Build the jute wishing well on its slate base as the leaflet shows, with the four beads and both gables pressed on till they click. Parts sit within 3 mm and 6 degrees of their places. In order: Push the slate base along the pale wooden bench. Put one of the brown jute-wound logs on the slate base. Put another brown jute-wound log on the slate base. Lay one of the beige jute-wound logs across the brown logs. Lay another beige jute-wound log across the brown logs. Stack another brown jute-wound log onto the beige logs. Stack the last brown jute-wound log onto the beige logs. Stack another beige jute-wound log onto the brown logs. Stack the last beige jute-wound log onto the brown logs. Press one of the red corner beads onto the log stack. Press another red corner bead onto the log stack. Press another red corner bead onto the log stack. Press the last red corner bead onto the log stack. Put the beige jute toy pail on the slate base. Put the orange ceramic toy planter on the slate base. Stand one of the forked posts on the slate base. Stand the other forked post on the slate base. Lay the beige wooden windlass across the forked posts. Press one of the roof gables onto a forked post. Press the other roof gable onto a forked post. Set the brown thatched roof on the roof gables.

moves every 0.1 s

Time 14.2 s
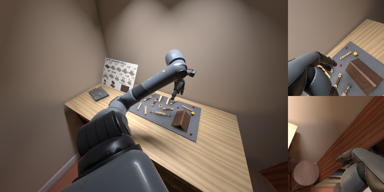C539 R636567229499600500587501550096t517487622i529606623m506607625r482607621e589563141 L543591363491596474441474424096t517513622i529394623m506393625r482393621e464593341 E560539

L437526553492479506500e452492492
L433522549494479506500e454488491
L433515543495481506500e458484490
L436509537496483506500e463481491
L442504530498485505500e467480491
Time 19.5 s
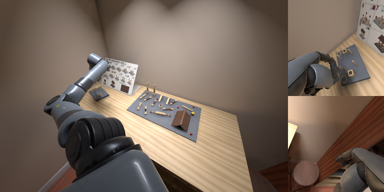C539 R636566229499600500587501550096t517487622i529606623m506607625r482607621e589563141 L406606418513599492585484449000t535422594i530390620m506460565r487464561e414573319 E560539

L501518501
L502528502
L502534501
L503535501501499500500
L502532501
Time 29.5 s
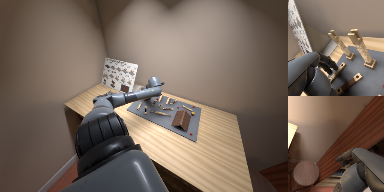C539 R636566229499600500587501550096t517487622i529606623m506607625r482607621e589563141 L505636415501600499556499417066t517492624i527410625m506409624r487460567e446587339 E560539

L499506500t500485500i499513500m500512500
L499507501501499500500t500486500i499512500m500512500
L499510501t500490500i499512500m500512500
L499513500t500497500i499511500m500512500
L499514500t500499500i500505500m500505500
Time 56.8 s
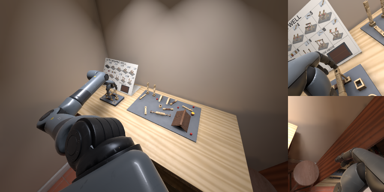C539 R636567229499600500587501550096t517487622i529606623m506607625r482607621e589563141 L429625418501600500462500408053t516500624i528406625m506455564r486457556e410582308 E560539

L501503500500498499500
L501506500
L500508500
L500511500
L499513500
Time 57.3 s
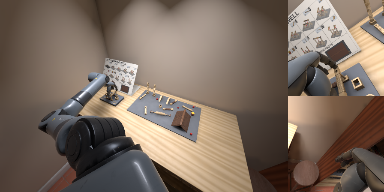C539 R636567229499600500587501550096t517487622i529606623m506607625r482607621e589563141 L430629418501600500463500407053t516500624i528406625m506455564r486457556e411583308 E560539

L499517500
L500520499t503483501
L501519500
L500515500e501503500
L500508500
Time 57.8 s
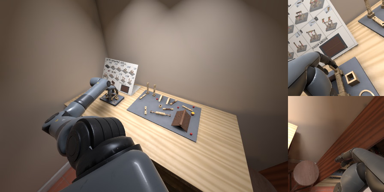C539 R636566229499600500587501550096t517487622i529606623m506607625r482607621e589563141 L430638418501600500463500407053t517501624i528406625m506455564r486457556e412586308 E560539

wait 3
Lt502487501i499513501
Lt501496501i500504501
Lt500501500i500499500
Lt500501500i500499500
Lt500502500i500498500
Lt500502500i500498500
Lt500505500i500496500m500500502r500501502
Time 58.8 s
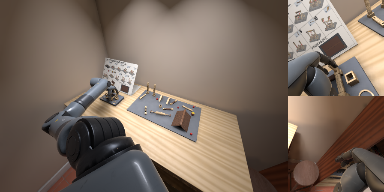C539 R636566229499600500587501550096t517487622i529606623m506607625r482607621e590563141 L430638418501600500463500407059t516504624i528403625m506455564r486457556e412586308 E560539

Lm500501505r500501505
Lm500500506r500502506
Lm500500506r500502506
Lm500500506r500501505
Lr500500504
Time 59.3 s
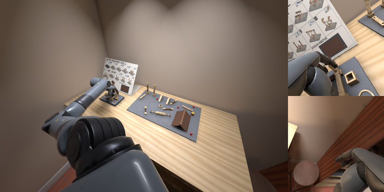C539 R636566229499600500587501550096t517487622i529606623m506607625r482607621e590563141 L430638418501600500463500407063t516508623i528400625m506456573r487460565e412586308 E560539

Lm500500503
hold
Lm500500501
L500499500
L500493500
L501486499
L505480497500499499500
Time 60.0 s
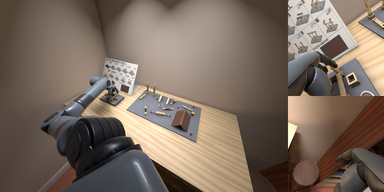C539 R636566229499600500587501550096t517487622i529606623m506607625r482607621e590563141 L430636418501600500463501407063t516508623i528400625m506456575r487460566e412585307 E560539

L513478493500497500500
L528485485500495500500
L542494477500492501500
L550499473500490501500
L553500473500490500500
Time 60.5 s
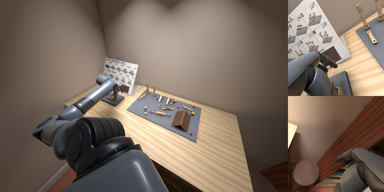C539 R636566229499600500587501550096t517487622i529606623m506607625r482607621e590563141 L447629409501600500474501403063t516508623i528400625m506456575r487460566e409587301 E560539

L554501473499490500500
L554501473499490500500
L554501474500490500500
L554501473500490500500e512512510
L554501473500490500500e514511515
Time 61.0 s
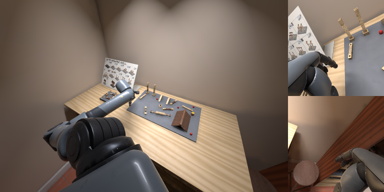C539 R636566229499600500587501550096t517487622i529606623m506607625r482607621e589563141 L476629394500600501493501400063t516508623i528400625m506456575r487460566e414595301 E560539

L554501474499490499500e519512519
L549502477499491499500e521512520
L541503480500493500500e520510519
L526508486500495500500
L513512493
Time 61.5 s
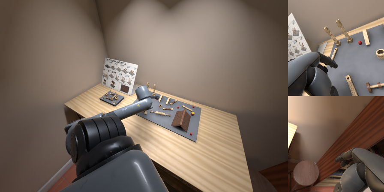C539 R636566229499600500587501550096t517487622i529606623m506607625r482607621e589563141 L499631382501600501509501400063t516508623i528400625m506456575r487460566e424601310 E560539

L504509498
R499499501
hold
hold
R500500499 L500508499
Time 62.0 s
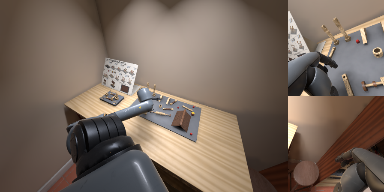C539 R636566229499600500587501550096t517487622i529606623m506607625r482607621e590563141 L500633381501600500509500400063t516508623i528400625m506456575r487460566e425601310 E560539

R500500499 L500516499499500500500
L500520500
L500519500
L500517500
L500513500
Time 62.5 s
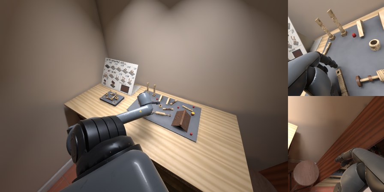C539 R636566229499600500587501550096t517487622i529606623m506607625r482607621e589563141 L500642381501600499509499400063t516508623i528400625m506456575r487460566e425603308 E560539

L500507500
hold
hold
hold
Lt501495500i500505500
hold
